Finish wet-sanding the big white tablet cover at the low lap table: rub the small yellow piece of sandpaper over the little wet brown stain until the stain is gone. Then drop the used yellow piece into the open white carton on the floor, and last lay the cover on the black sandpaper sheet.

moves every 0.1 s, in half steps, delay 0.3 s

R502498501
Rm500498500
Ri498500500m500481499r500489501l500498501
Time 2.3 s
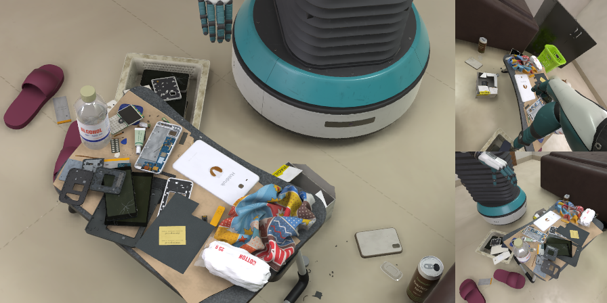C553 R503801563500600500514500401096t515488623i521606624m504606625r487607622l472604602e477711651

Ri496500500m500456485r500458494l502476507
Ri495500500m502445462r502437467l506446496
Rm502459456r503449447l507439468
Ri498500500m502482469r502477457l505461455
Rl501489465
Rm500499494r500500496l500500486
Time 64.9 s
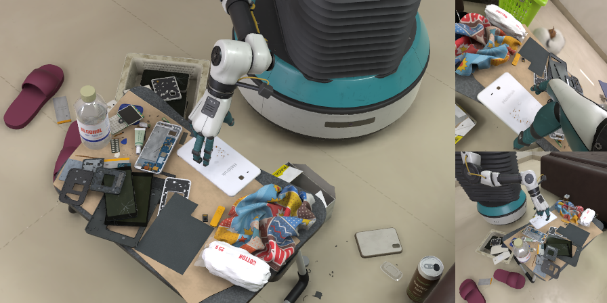C553 R501850513509598515446518418096t515488623i524606624m506607625r490540566l479540559e508792608

hold
hold
R500498500
hold
hold
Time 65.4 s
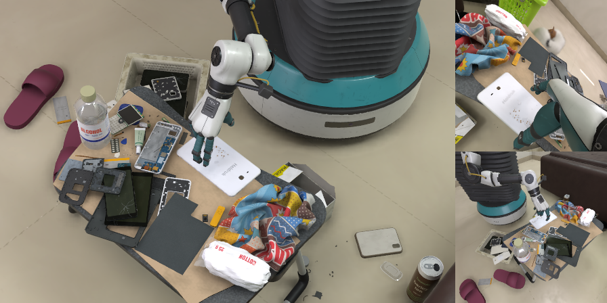C553 R501850513510598515446518418096t515488623i524606624m506607625r490540566l479540559e508792607

hold
R483508502498510499500
R467522503500518500500
R470528502500516500500
R481524501499510502500
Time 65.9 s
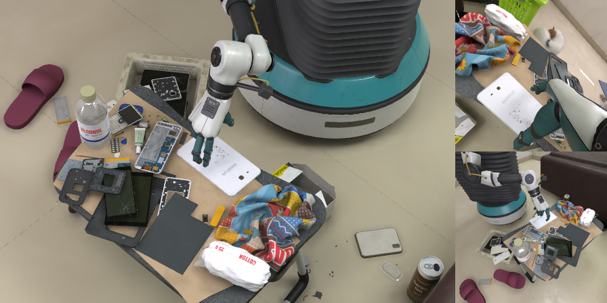C553 R500851513510598514443517419096t515488623i524606624m506607625r490540566l479540559e507791607

R492522503
R500520504
R508510511
R514498516
R515490519
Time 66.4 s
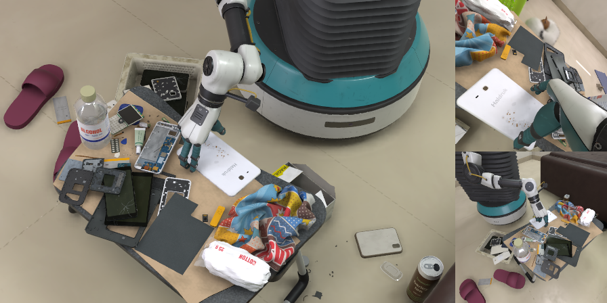C553 R495859514511598514437517424096t515488623i524606624m506607625r490540566l479540559e508792606

R512480515m500499500
R505460507
R500448500
R498460499
hold
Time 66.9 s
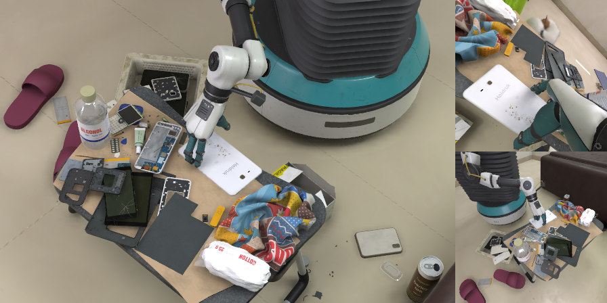C553 R498855517511599513437517424096t515488623i524606624m506606625r490540566l479540559e508791610

hold
hold
R506498485489490499500t500505501i500495501m500494500
R513500471479478496500t500511501i500488501m500488500
R515500467475474496500t500513501i500487501m500488500
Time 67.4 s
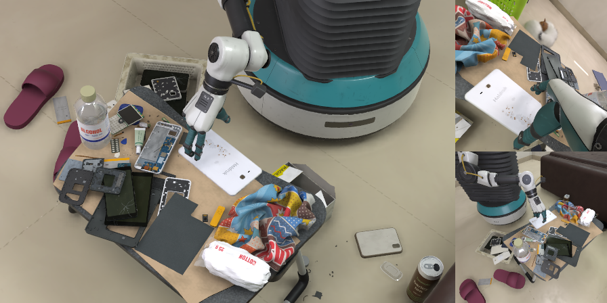C553 R497851517511599513437517424096t515488623i524606624m506606625r490540566l479540559e505790610

R515498467474474498500t500513500i500489500m500488500
R515496472474474498500t500512500i500489500m500488500
R515496476474474498500t500513500i500489500m500488500
R514498482473476500500t500513500i500489500m500488500
R514498487473476500500t500511500i500489500m500488500
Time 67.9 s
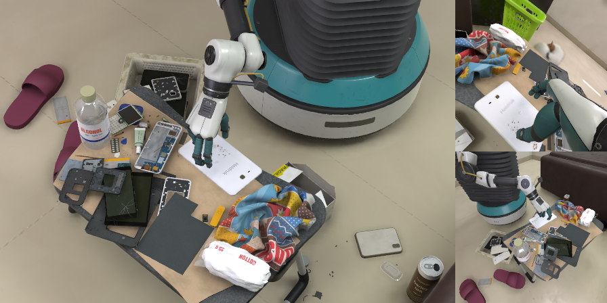C553 R501851508512599495456501410068t515506624i524588626m506589625r490540566l479540559e504789612

R511498492473476500500t500502500i500498500m500498500
R509498496472476501500t501516497i499491499m500492498r500500498l500500499
R507500504472476501500t500503500i500496500m500497500r500500499l500499501
R506498510472478501500t500499500i500499500m500499500r500500501
R502498522471478503500t501512498i500492499m500493499r500500499l500500499
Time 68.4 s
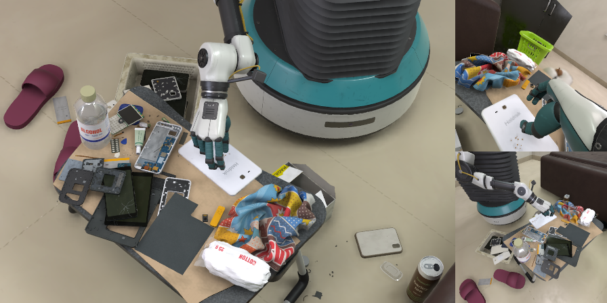C553 R504852503515595474478478405040t515520624i523576626m506576625r490540566l479540559e503788616

R500500530470478505500t500499500i501500500m500499500r500500501l500501500
R497502541470480505500
R495498549470480505500i500504500r500500501l500500501
R487496563471482508500
R485498573471482508500
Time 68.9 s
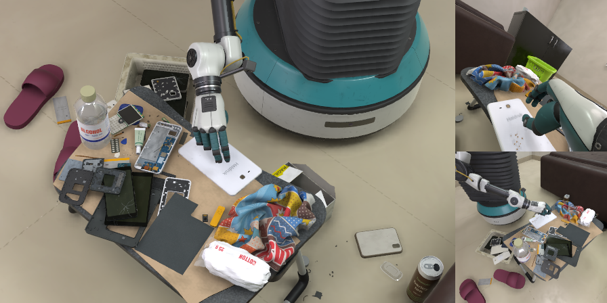C553 R505852508519586453499453412030t516526624i524570625m506570625r490540566l478540559e502785622

R480500582473484509500
R475504586477486510500
R475510584482490509500
R476518573487492507500
R486534545494496503500
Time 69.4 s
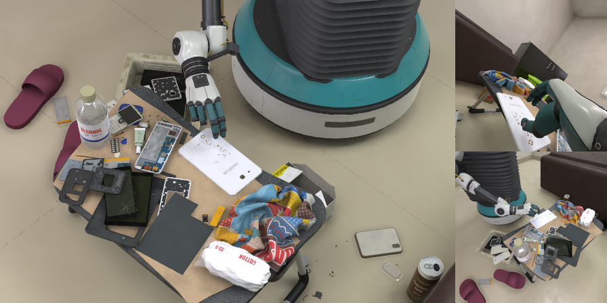C553 R500853527521574436516433427034t515522624i524572625m506571625r490540566l478539560e499780631

R496548516497498501500
R502540492
R502524479
R502510470
R502502470
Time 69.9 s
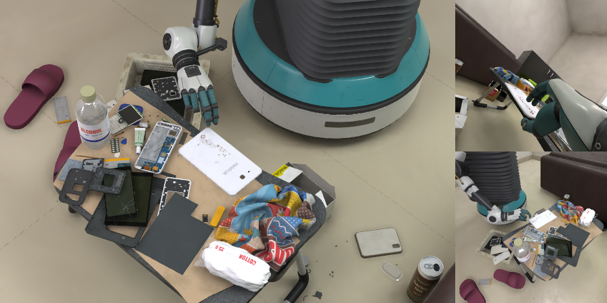C553 R496862537521570432521429433034t515522624i524572625m506571625r490540566l478539560e505785627

R501496480
hold
hold
hold
Rt500504500i500496500m500496500
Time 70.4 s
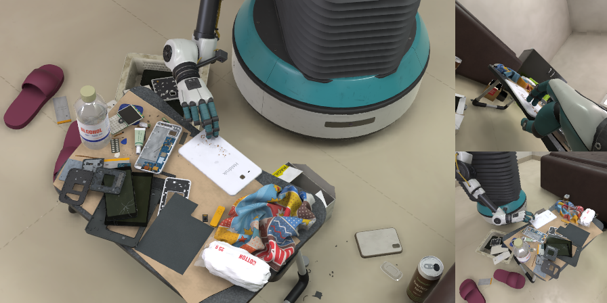C553 R496864531521571432521429433034t515522624i524572625m506571625r490540566l478539560e506788621

hold
Ri500496500m500496500
Rt500503500i500496500m500496500
Rt500503500i500496500m500496500
Ri500496500m500496500
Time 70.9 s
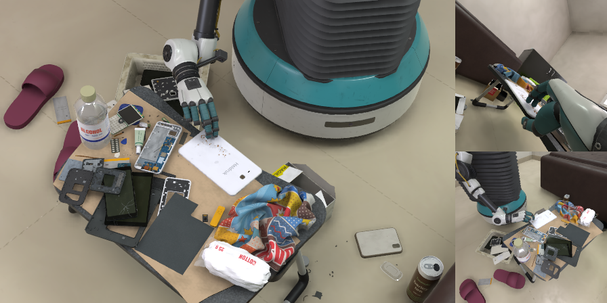C553 R496864531521571432521429432027t515526624i524568625m506568625r490540566l478539560e506788622

Rt500503500i500496500m500496500
Rt500503500i500496500m500496500
Rt500503500i500496500m500496500
Rt500501500i500496500m501500500
Rt499498500i500496500
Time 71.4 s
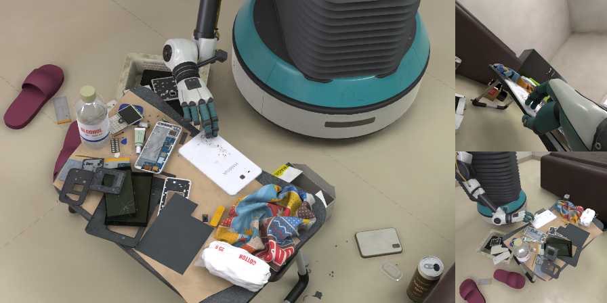C553 R496864531521571432521429432017t515530624i524562625m506562625r490540566l478539560e506788622

Ri500496500m500501500
Rt500506499i500499499m500497499r500500499
Rt501516496i499496498m499493497r500500497l501500498
Rt503524493i498493497m499489496
Rt502521492i498491496m499489495r500500497l501501497
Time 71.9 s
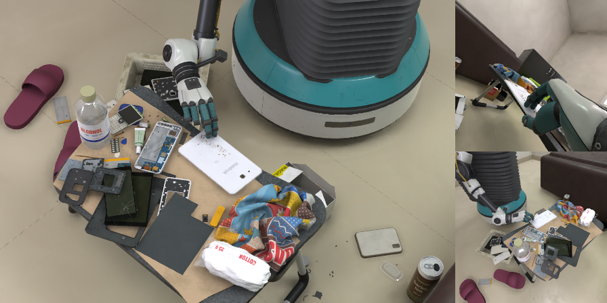C553 R496864531521571432521429433016t515529624i524558625m506562625r490540566l478539560e506788622

Rt502519493i498489496m500488495r500500497
Rr500500497l501500498
Rr500500497l500500498
Rr500500497l500500498
hold
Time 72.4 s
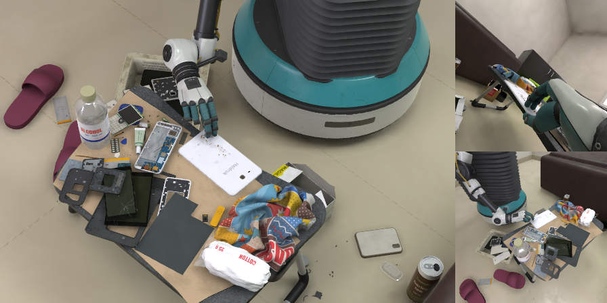C553 R496864531521570432520428433011t516533624i523558625m507561625r490540562l479540556e506788621

Rt502520493i499491497r500501497l500501498
hold
hold
R503484499m498490496r500501499l500501498
R501470498
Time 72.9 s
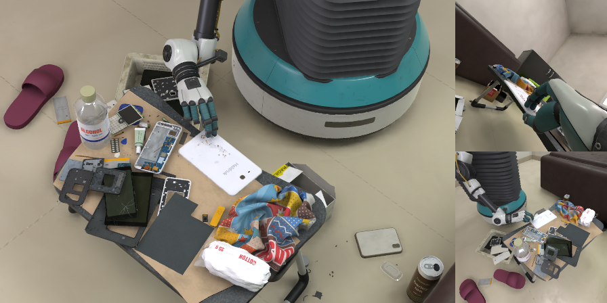C553 R496864531521570431520428433011t516533624i523557625m507560624r490541558l478541553e506788621

R501462498
R502458496t502518493r499501499
R503448490
R504438484
R508434480t501514495i498490496m500490496r500501500
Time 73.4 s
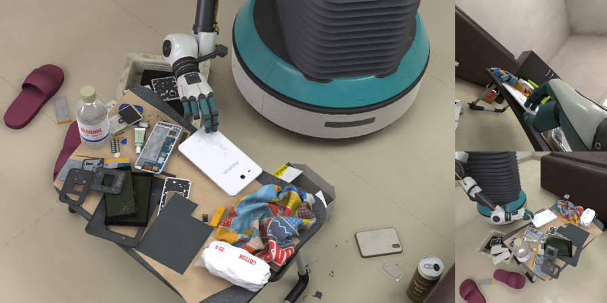C553 R497857531521570432520429433006t516537623i524557625m506559624r490542556l478542551e502783627

R510432476
R511432470
R511434465t501515495i498491497
R514438460
R514440455
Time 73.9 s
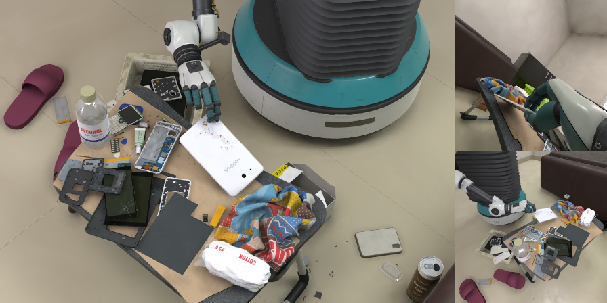C553 R498840524521571432521429432000t516539622i523554624m506555623r490543556l478542551e491772632

R506440458i498489496m499492497
R497440462
R490440468
R483440471i498488495m500490495
R486456479
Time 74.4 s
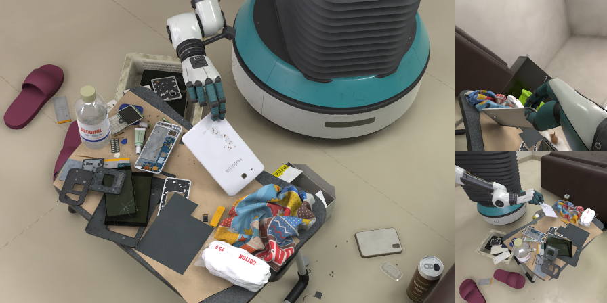C553 R500825513521571432521429433000t515541622i523554625m506555624r490543556l478542551e475758623

R494478490
hold
hold
hold
hold
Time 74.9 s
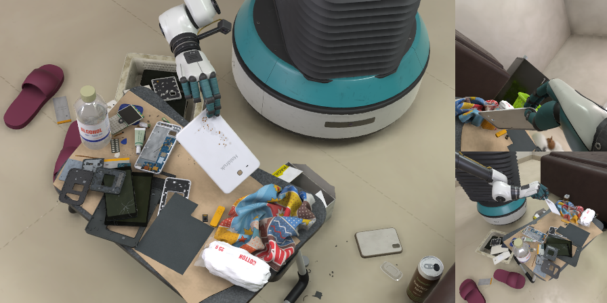C553 R497817508521571433521429432000t515540622i523554625m507554624r490543556l478542551e464740608

hold
R501492503
hold
R501494503
hold
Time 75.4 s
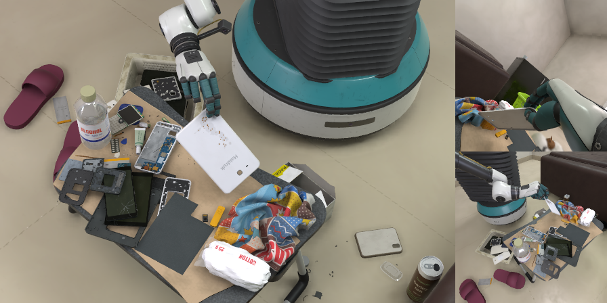C553 R497817508521571432521429432000t515540622i523554625m507554624r490543556l478542551e464740607

hold
R497494489500510500500
R490492468500526500500
R488492453500536500500
R489494452499538502500
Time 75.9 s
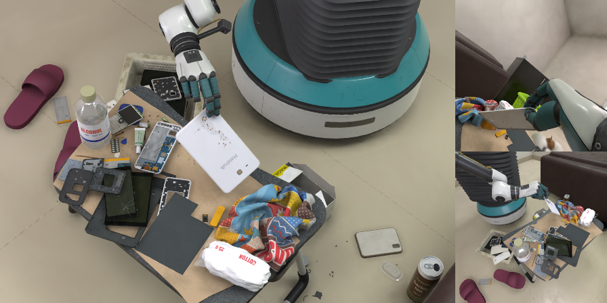C553 R497817507519571432519429432000t515540622i523554625m507554624r490543556l478542551e464740607

R488494453499538502500
R486494452500536500500
R486494450500538500500
R487494451500538500500
R487494451500538500500
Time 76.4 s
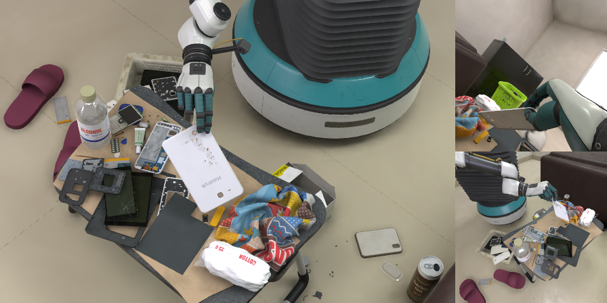C553 R492816494495570429495429430000t515540622i523554625m507554624r490543556l478542551e469753607

R486494450499538502500
R486494450499538502500
R486494450500538500500t502513496
R486494450500538500500
R486494450500538500500
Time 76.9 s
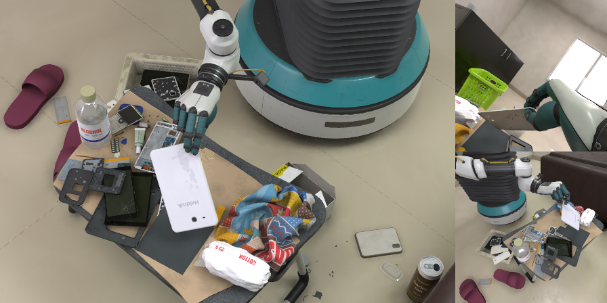C553 R487816480470570435470429436000t515540622i523554625m507554624r490543556l478542551e483774601

R486496452500538500500
R486498452499538502500
R491510461499530502500
R495526475499518502500
R500540491500508500500
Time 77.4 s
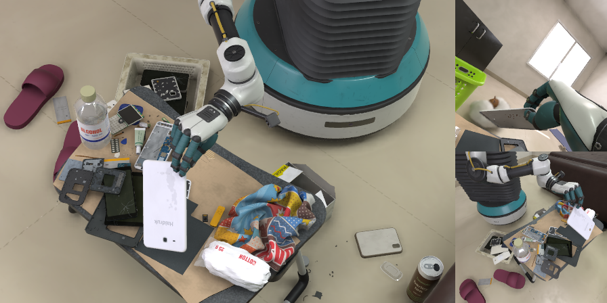C553 R482816467450571450449429451000t516540623i523553625m507554624r490543556l478542551e503788584

R507548504
R519548516
R530548529499500502500
R537550533
R538554531
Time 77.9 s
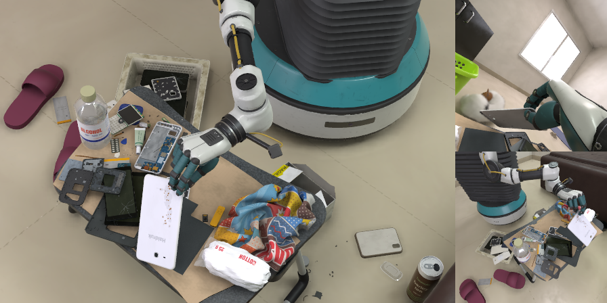C553 R483828465446571455445430455000t516540623i523553625m507554624r490543556l478542551e514792579

R531554527t502516494i498488495m498490495
R526558525
R522554518
R518552514t503519492i497491496m500492496
R512544511
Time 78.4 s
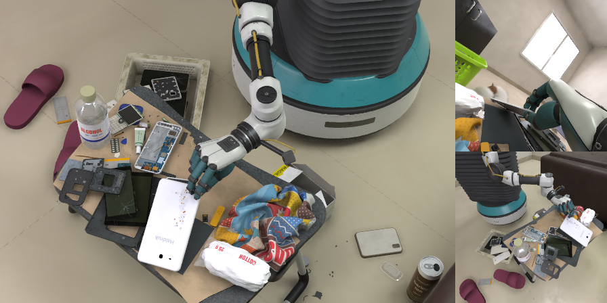C553 R492843473446570454446429455000t515537624i524552624m506553624r490543556l478542551e525796583

R509536509
R508530506
R506530505t500522492
R505522503
Ri498492497m498492497
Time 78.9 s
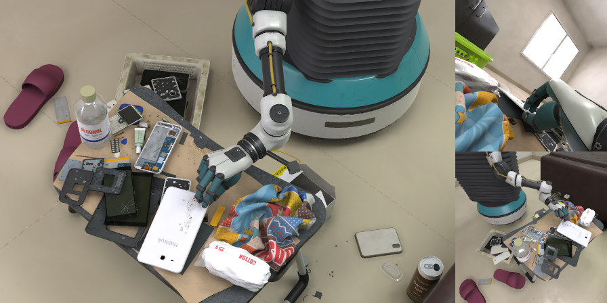C553 R495855475445569454447428456004t517534625i523551624m507554624r490543556l478542551e532797579

hold
Rt500526490i498493497
Rt500524491m500493498
R501498503t500512497i499496499m500496499
R502498505t500499500i501500500m501500500
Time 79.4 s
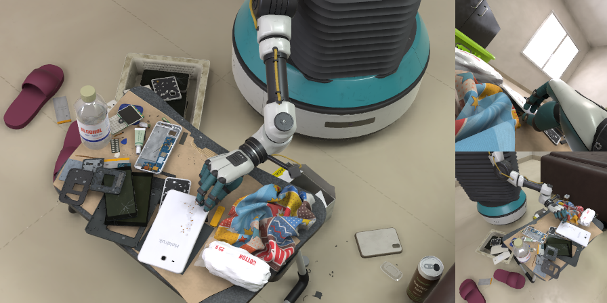C553 R495858475445569454447428456005t516532625i523552625m505554624r490543556l478542551e533796577

R503496506t500497500i500502500m500502500
R503494506t500496500i500504500m500504500
R505494507t499494499i500512500m500510500r500499502l500499502
R508494511t499496499i500511500m500508501r500497504
R511494517t499499499m500506501r500498506l501498506
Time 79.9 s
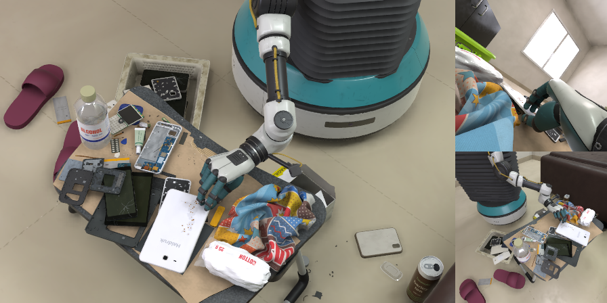C553 R496859477445570454446429455011t516529625i523554625m506556624r490543556l478542551e533797579

R512494520i500503501r500499503l501499503
R510488521t499502500r500500502l501498503
R507478522t500502500m501501500r500500502l501499503
R502460526
R498442530r500500502l500500502
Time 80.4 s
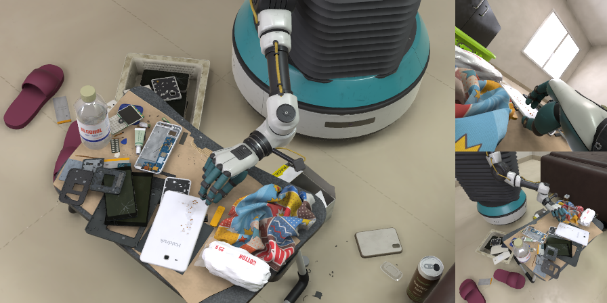C553 R499858481446571455446429455023t515527624i523565626m506565625r490540562l479540556e533798584

R494432533500500500500r500500502l500500501
R494430533r500500502l500500501
R493430530
R493430530
R495448522
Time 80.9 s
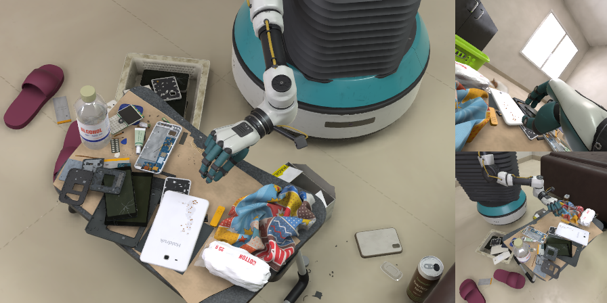C553 R498843489446571455446429455022t515528624i523565626m507565625r490540565l479539559e526798599

R499476511
hold
R500496500
hold
hold
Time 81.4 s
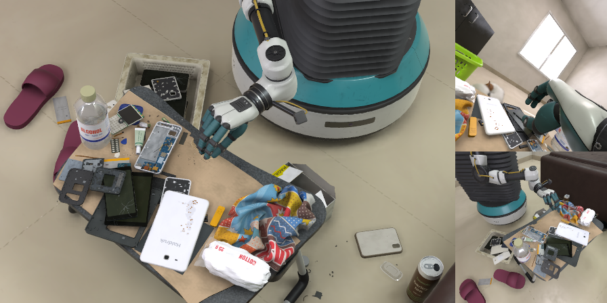C553 R497834493446571455446429455022t515528624i523565626m507565625r490540566l479539559e520797605

hold
hold
hold
hold
hold
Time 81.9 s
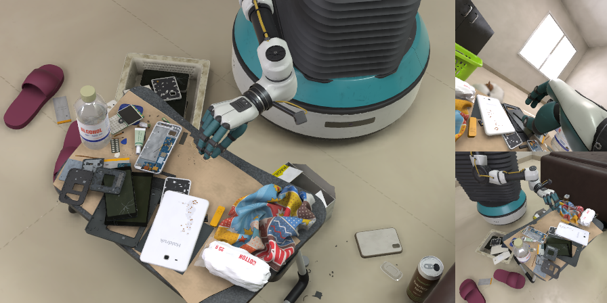C553 R497834493446571455446429455022t515528624i523565626m507565625r490540566l479539559e520797605

hold
hold
hold
hold
hold
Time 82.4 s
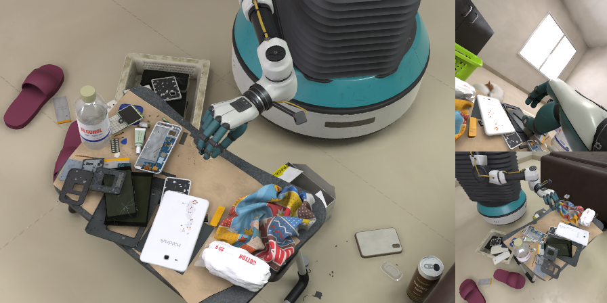C553 R497834493446571455446429455022t515528624i523565626m507565625r490540566l479539559e520797605

hold
hold
hold
hold
hold
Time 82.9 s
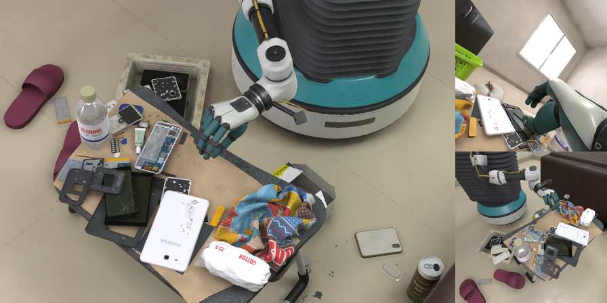C553 R497834493446571455446429455022t515528624i523565626m507565625r490540566l479539559e520797605

R500496500
hold
hold
hold
hold
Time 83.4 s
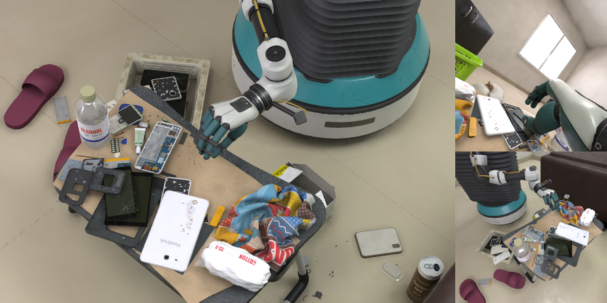C553 R497834493446571455446429455022t515528624i523565626m507565625r490540566l479539559e520797605

done
